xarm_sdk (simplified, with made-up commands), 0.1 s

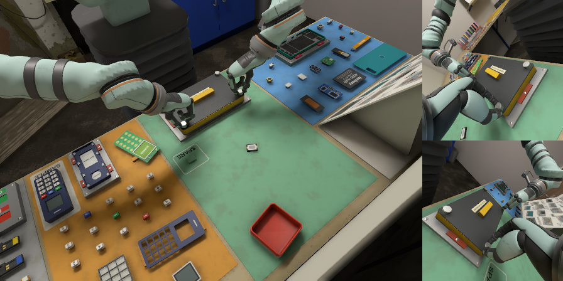R 479 -89 44, 0 -1 -100, 6 100 -1, 2, tips 13 29 104, 13 51 105, 6 37 56. L 480 88 45, 0 1 -100, 22 98 1, 3, tips 11 -27 104, 13 -48 106, 6 -36 55. Base. Camera 866 -229 500, -53 29 -80, 57 81 -9
right.set_servo_cartesian([479.2, -88.7, 44.2, -179.4, 0.2, 176.4])
right.set_gripper_position(22)
right.move_thumb(13.2, 29.4, 104.1)
right.move_index(13.1, 51.2, 104.8)
right.move_middle(5.8, 36.9, 55.6)
left.set_servo_cartesian([479.7, 88.3, 44.7, 179.4, -0.1, 167.2])
left.set_gripper_position(28)
left.move_thumb(11.0, -27.1, 104.0)
left.move_index(13.2, -48.4, 105.8)
left.move_middle(5.6, -36.4, 55.4)
base.move(0.0, 0.0, 0.0)

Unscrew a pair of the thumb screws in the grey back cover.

right.set_servo_cartesian([477.2, -87.7, 44.7, -179.8, -0.2, 202.4])
right.set_gripper_position(0)
right.move_thumb(14.0, 41.3, 99.7)
right.move_index(14.8, 40.3, 101.2)
right.move_middle(5.8, 36.9, 53.6)
left.set_servo_cartesian([479.2, 89.4, 45.2, 179.4, -0.2, 192.7])
left.set_gripper_position(0)
left.move_thumb(14.3, -41.1, 99.4)
left.move_index(15.3, -35.0, 101.0)
left.move_middle(5.6, -36.4, 53.7)
